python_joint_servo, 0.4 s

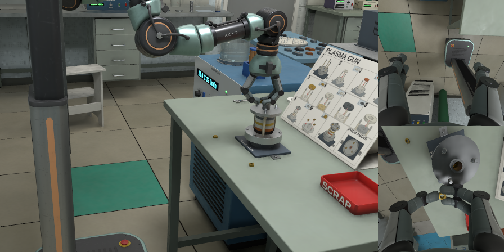R joints 10 16 92 17 -103 12, 471 -332 153, 0 0 -100, 98 -19 0, 0, tips 0 -11 129, 12 6 130, -12 7 130. L joints -23 31 139 30 -109 114, 276 291 224, -1 0 -100, 0 -100 0, 126, tips 0 75 145, 12 -74 147, -12 -74 147. Torso joints 945. Base. Camera -104 -1403 554, 30 88 -37, 95 -30 4
right.servo_j([0.181, 0.286, 1.611, 0.293, -1.792, 0.206])
right.gripper.move(0.000)
right.move_thumb(0.000, -0.011, 0.129)
right.move_index(0.012, 0.006, 0.130)
right.move_middle(-0.012, 0.007, 0.130)
left.servo_j([-0.406, 0.536, 2.419, 0.523, -1.910, 1.988])
left.gripper.move(0.126)
left.move_thumb(0.000, 0.075, 0.145)
left.move_index(0.012, -0.074, 0.147)
left.move_middle(-0.012, -0.074, 0.147)
torso.move(0.945)
base.move(0.000, 0.000, 0.000)

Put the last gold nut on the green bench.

right.servo_j([-0.072, 0.457, 1.813, 0.464, -1.720, 0.301])
right.move_thumb(0.000, -0.004, 0.125)
right.move_index(0.012, 0.000, 0.127)
right.move_middle(-0.012, 0.002, 0.127)
left.servo_j([-0.402, 0.536, 2.414, 0.525, -1.911, 1.987])
